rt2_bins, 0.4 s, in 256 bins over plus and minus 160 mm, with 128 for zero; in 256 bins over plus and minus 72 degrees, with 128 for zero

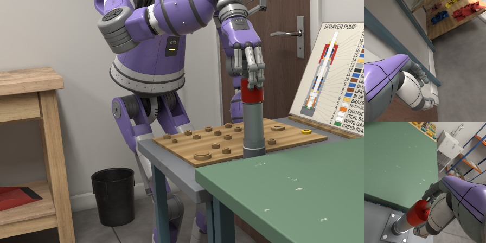R 646 -249 968, 1 0 -100, 86 -51 1, 59, tips 15 9 125, 24 84 126, 6 83 126, -10 41 66. L 197 276 435, 0 0 -100, -100 1 0, 34, tips 15 -22 124, 21 -72 125, 4 -71 126, -12 -72 122. Base. Camera 1365 -990 1121, -78 59 -22, 62 78 -7

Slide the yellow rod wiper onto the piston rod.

0 130 128 132 128 128 160 98 128 128 128 128 128 128 128 128 128 128 128 128 128 128 128 128 128 128 164 128 128 128 128 128 128 128 128 128 128 128 128 128 128 128
